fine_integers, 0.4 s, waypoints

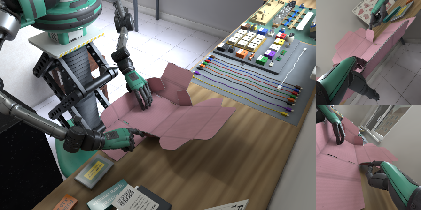R 515 -219 791, 19 33 -93, 43 82 38, 0, tips 32 78 95, 29 110 121, 5 41 64, -10 37 59, -22 38 54. L 364 14 763, 24 -2 -97, -91 33 -23, 94, tips 15 7 125, 21 -100 126, 4 -103 125, -12 -101 121, -28 -100 105. Base. Camera 942 -650 1535, -43 61 -67, 81 59 2
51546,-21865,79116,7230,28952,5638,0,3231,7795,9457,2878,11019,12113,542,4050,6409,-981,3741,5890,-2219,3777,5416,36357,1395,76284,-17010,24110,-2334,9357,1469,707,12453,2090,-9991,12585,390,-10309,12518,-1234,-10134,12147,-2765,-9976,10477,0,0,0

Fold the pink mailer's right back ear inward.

49188,-18313,80028,10266,27773,5349,0,3218,7811,9450,3017,11220,12043,539,4052,6401,-982,3746,5876,-2208,3779,5412,36022,1676,74989,-17215,24410,-1659,7877,1455,748,12420,2184,-9779,12655,490,-8708,12716,-1238,-10117,12150,-2781,-10022,10401,-2,-14,0
